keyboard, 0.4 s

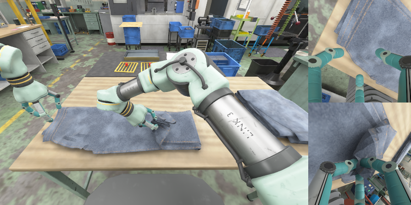R 2 449 358, 66 74 14, 75 -66 -5, 6, tips 0 -11 143, 10 4 143, -11 6 144. L -447 380 361, 1 100 0, 39 0 92, 70, tips 0 43 147, 37 -21 147, -37 -21 147. Base. Head 0 41. Camera 519, 0 66 75, 100 0 0

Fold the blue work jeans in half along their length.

R> d2 f1 z3
